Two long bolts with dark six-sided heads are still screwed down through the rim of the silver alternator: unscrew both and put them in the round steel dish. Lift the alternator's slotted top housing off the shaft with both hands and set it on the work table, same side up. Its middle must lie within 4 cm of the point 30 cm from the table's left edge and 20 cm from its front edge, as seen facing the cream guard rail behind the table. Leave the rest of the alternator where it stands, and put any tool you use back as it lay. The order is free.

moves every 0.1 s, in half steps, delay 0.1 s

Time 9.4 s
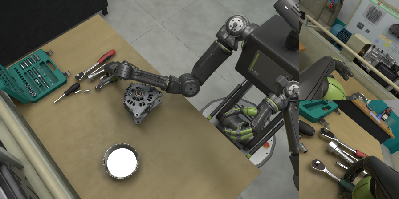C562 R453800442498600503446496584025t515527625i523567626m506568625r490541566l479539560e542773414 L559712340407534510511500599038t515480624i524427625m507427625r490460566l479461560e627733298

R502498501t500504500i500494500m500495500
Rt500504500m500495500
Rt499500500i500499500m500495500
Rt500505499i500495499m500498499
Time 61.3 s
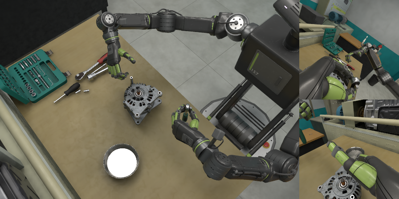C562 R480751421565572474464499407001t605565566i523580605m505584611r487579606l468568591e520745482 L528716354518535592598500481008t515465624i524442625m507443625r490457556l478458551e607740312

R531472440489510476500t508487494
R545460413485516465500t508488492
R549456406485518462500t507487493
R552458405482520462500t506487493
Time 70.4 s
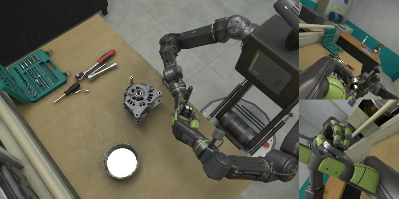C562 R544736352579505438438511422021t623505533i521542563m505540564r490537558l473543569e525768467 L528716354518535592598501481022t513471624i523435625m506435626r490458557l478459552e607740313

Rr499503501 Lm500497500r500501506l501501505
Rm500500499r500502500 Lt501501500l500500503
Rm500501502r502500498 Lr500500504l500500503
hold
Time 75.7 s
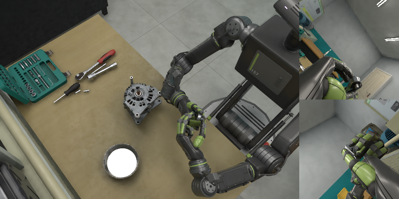C562 R553730353592489462461468414000t569592581i523542563m505544560r488543552l472543559e539786451 L536718347540481590590525465027t515474625i524432626m506432625r490460566l478461560e605758322

Rr500501498l500500499 Li500506500m500505500
Lt500494500i500506500m500505500
Rr500501498l500500499 Lt500495500i500501500m500505500
Rm500501497 Lt500494500m500505500
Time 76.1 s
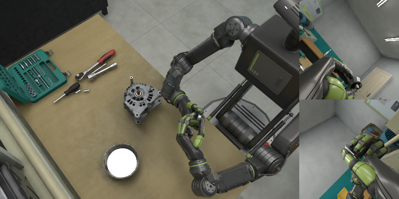C562 R554730353592489462461468414000t569592581i523542563m505544560r488543550l472543558e539786451 L536718347540481590590525465012t515466625i524439626m506439625r490460566l478461560e605758322

Rr500501498l500500499 Lt501496498i499505498m500502499
Lt501488495i499510497m500505497r500500498l501500498
Rr499501498l500500499 Lt502480492i498514496m500509495r500500497
Lt503476491i498514496m500510495l501500497
Rr500501498 Lt503477491r500500497
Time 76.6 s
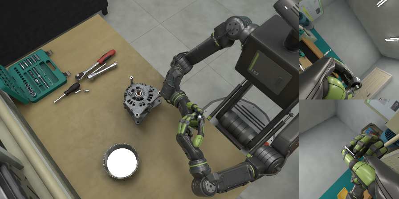C562 R553730353592489462461468414000t569592581i523542563m505544560r487542548l471543557e539786451 L536718347540481590590525465008t515464624i524440626m507441625r490460564l479461557e605758322

Rr500501498l500500499 Lr500500497l501500497
Li497512495m499510495r500500497
Rr500501498 Lr500500497l500500498
Rl500500499 Lr500500497l500500498
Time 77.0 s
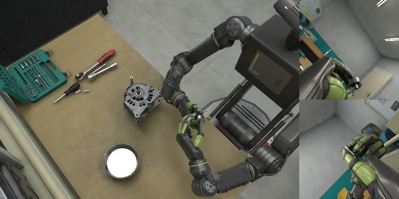C562 R553730353592489462461468414000t569592581i523542563m505544560r488542547l471543556e539786451 L536718347540481590590525465007t514463624i524441626m507441625r490460560l479461554e605758322

Rt518492491i500498503m500499506r502497505l503498502
Rt521489489i501498504m501499507l502500506 Lr500499498l500499498
Rt526483488i501500506m501500507r502498506
Rt527474486i501501507m501501508r501498507l500501506
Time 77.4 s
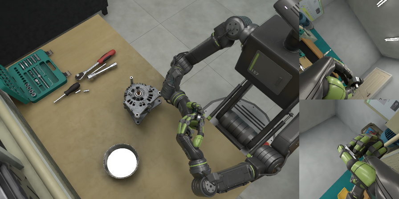C562 R553730353592489462461468414000t589582570i524540567m506543567r490539552l474543560e539786451 L536718347540481590590525465007t515463624i524441626m506441624r490460558l479460552e605758322

Rt523475487i500501507m500501508r501498507l500501506 Lt504479491m499510496r499499499l500499499
Rt520470485i499499505m500501508r500499507l500501506
Rt515467485i497497502m500500507r500499508l500500505
Rt511466485i497494498m500499505r500500508l500499504 L504496501500500503500r500498499l500499500
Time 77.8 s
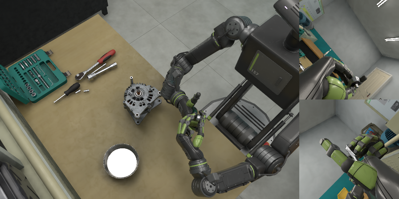C562 R553730353592489462461468414000t617547553i523540575m506544577r490537561l474543568e539786451 L536718347540481590590525465007t515463624i524441626m506441625r490459557l478459551e605758322

Rt506475489i497494498m500499505r500500508l500499504
Ri497494498m500499504r500501509l500499504 L503496500500500500500
Ri498495499m500499504r500502509l500499504
Rt500499500i500497502m500498504r500502509l500499504
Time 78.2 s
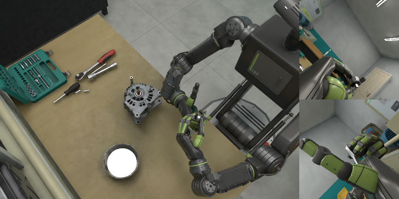C562 R553730353592489462461468414000t623522542i519532573m506542582r490537572l474542573e538786451 L536718347540481590590525465007t515463624i524441626m506441625r490457556l478458551e605758322

Rt500501501i503500507m500499504r499502508l500499504 L503498500
Ri503503510m500499504r499501507l500500504
R500502500500502500500i502504510m500499504r500500505l500500504 L502498501497498500500
R497504497500504500500i501505510m499499504r500499505l500500504 L502498501496498499500
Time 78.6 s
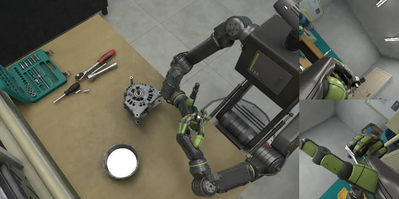C562 R553730353592489462461468414000t623523543i522534583m506540588r490539582l474541578e539786451 L536718347539482590591525466007t515463624i524441626m506441625r490457556l478458551e605758322

R495504496502506501500t500499499i500504508m499499504r500499504l500500504 L502496501494498501500
R493504496503506500500i499500505m500499505r500499505l499500504 L502496501492496501500
R491508495503508500500t500490495i498497501m500500505r500500505l499500504 L503494503488494498500
R488510496503510500500t500486493i498496501m500501505r500500505l499500504 L503494503487492497500
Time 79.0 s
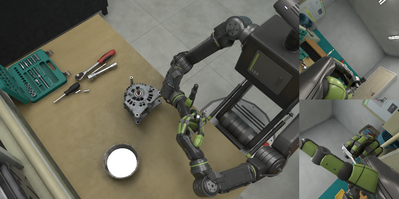C562 R551731352590489457456469416002t623520542i521535591m506539594r490538588l473541584e539786452 L535718347536487592592522467007t515463624i524441626m506442624r490457556l478458551e606757320

R487510494503512500500t500486493i499497502m500501505r500500505l500501504 L502492501483492499500
R487508497501512498500t500490495i499498503m500501505r500500505l500501504 L502494501484492497500
Ri499499504m500501505r500500505l500501504
R500498500t500497498i500500504m500501505r500501505l499501504
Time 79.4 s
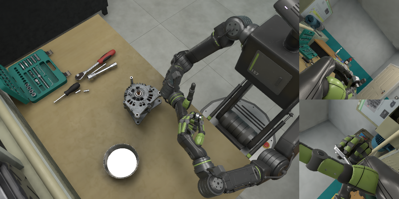C562 R548733351586489451450470419014t623507535i520532594m505541601r490538595l473542589e539787454 L535718348532496595594518469007t515463624i524441626m506442624r490457556l478458551e608756318

Ri500501504m500501505r500501505l499501504
Ri500501505m500501505r500501505l499502504
R498500499501504498500m500501504r500501504l499502504 L502496501494498501500
R492504494503514497500i500501504m500501504r500501504l499502504 L500494503484492500500
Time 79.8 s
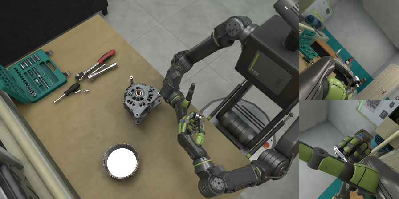C562 R548733350586489450449471419015t623508535i520533600m505542607r490539601l471544595e539787454 L535718348531497595594517470007t515463624i524441626m506442624r490457556l478458551e608755317

R489508491504520498500i500501504m500501504r500501504l499502503 L502490504477488497500
R488506490504520495500i500502504m499501504r500502504l499502503 L502490504473486496500
R490502490504520493500i500502504m500502504r500502504l499502503e487486523 L500490503471486497500t502479491i498513495m500508496
R494500488504520493500i500502504m500502504r500502504l499502503 L500490503473486498500
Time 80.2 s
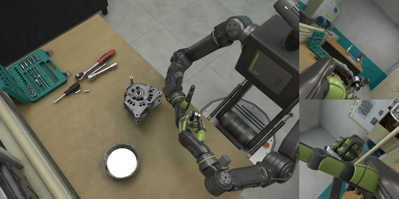C562 R545735347577488438437476427017t623507535i520535605m505544613r490541606l470547599e538785459 L534717348522515596597510476007t515463624i524441626m506442624r490457556l478458551e610751313

R498494490505518494500i500501504m500502504r500502504l499502503 L500490503474486497500
R499488494504516493500i500502504m500502504r500502504l499503503 L502490504473486496500
R504484495504514493500i500502504m500502504r499502504l499503503 L502488504474486497500
R505484497502512491500i500503504m500502503r499502504l499503503 L501490506477486497500
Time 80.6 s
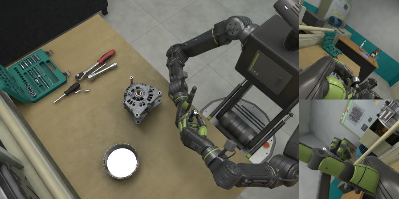C562 R544734345568486428427482434021t623506534i520537611m505547618r489544612l469550603e534782461 L533716349513534593599503485007t515463624i525441625m506441624r490457556l478458551e613745309

R503484497502512491500i500503504l499503503e529532474 L502492504480490496500
R501486498502508494500i500503504r500501501l499503502 L502492501484492497500
R502490501501504496500i500502503l499503502 L502494501490494500500
R502494501i500502503l499503502 L502496501
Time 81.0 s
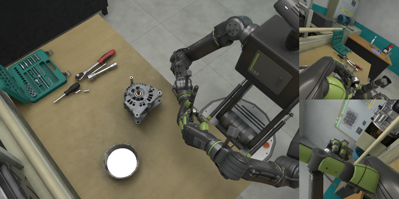C562 R543731345563484424422486439024t623506534i520542616m505548620r489546615l467554606e539786457 L533715349508544589600500491007t515463624i525441625m507441624r490457556l478458551e614741307

Ri501501502l499503502
Rl499503502
Ri500498498
Ri499495496m500490492r501489492l504488496
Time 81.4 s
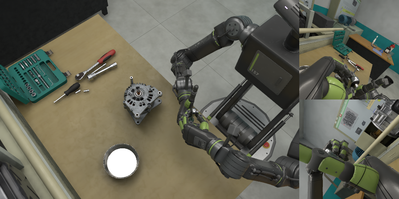C562 R543731344563483424422486439024t623506534i520543618m505548620r489546614l466558609e539787457 L533715349508544589600500492007t515463624i525441625m507441624r490457556l478458551e614741307

Ri499495496m500488491r502488491l504488496
Rm500488490r501489491l504488495 L502496501499500502500
Ri500498498m500490489r501490490l504489494
Rm500490489r501491489l504490494
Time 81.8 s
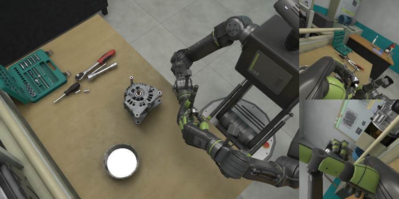C562 R543731344563483424422486439015t623506534i520539614m505533607r491531603l471543603e539787457 L533715349507545589600500492007t515463624i525441625m507441624r490457556l478458551e614741307

Rm500493490r501492489l505490493 L503498500
Rm500496492r501495491l504491492
Ri500499499m501498494r501497493l504492492
Ri500498498m501499495r501499494l503495493
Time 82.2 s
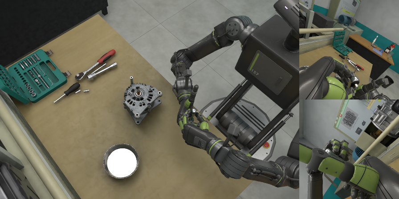C562 R543731344563483424422486439011t623506534i520538613m505526596r492523590l477530593e539787457 L533715349507545589600500492007t515463624i525441625m507441624r490457556l478458551e614741307

Ri500497497m500500495r500500495l502497495
Rm500500495r500500495l501498495
Ri500498497m500501495r500500495l500498495
Ri500498498m500501496r500501495l499498495
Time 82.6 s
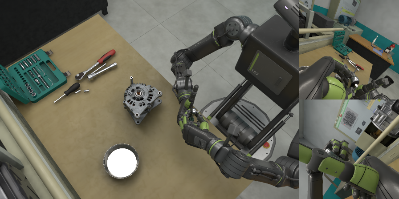C562 R543731344563483424422486439010t623506534i520535610m506526589r492523583l478526586e539787457 L533715349507545589600500492007t515463624i525441625m507441624r490457556l478458551e614741307

Rm500501496r500501496l499499496 Lt503479492i496513495
Ri500498499m500501495r500501496l499499496
Ri500498498m500501495r500501496l499500496
Ri500498497m500501496r500501496l499500496
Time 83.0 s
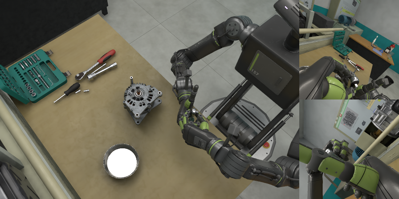C562 R543731344563483424422486439010t623505534i520534608m506527583r492524577l476525580e539787457 L533715349507545589600500492008t515464624i523441625m506442624r490457556l478458551e614741307

Ri500498497m500502496r500502496l499500496
Ri500498497m500502496r500502496l499500496
Ri500498497m500502496r499502496l499500496
Ri500498497m500502496r499502496l499501496
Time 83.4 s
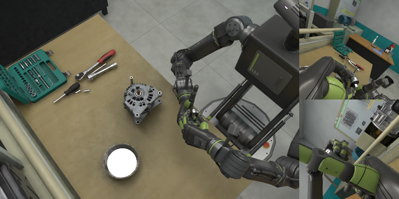C562 R543731344563483424422486439010t623505534i520532605m506530577r492527572l475525575e539787457 L533715349507545589600500492008t515464624i523441625m506442624r490457556l478458551e614741307

Ri500498497m500502496r499502496l499501496
Ri500498497m500502496r500502496l499501496
Rm500502496r500502496l500501496
Rm500503496r501503496l500501496
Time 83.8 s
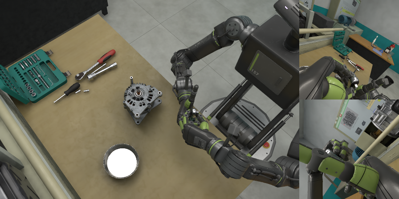C562 R543731344563483424422486439011t623505534i520530602m506532572r491529567l474526569e539787457 L533715349507545589600500492008t515464624i523441625m506442624r490457556l478458551e614741307

Rm500503497l500501496
Rm500503497r500503497l500502496
Rm500503497r499503497l500502497
Rm500503497r498503497l500502497
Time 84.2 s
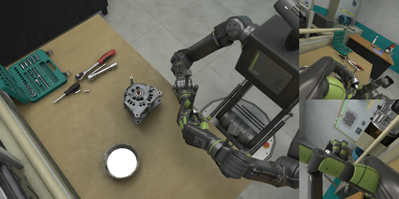C562 R543731344563483424422487439013t623505534i520531602m506536568r491532563l474528564e539787457 L533715349507545589600501492008t515464624i523442625m506442624r490457556l478458551e614741307

Rm500503497r498503498l500502497 Lt504477491i499511496m499507498
Rm499503497r498503498l500502497
Rm499503497r499503498l500502497
Rm500503498r500504498l500503497
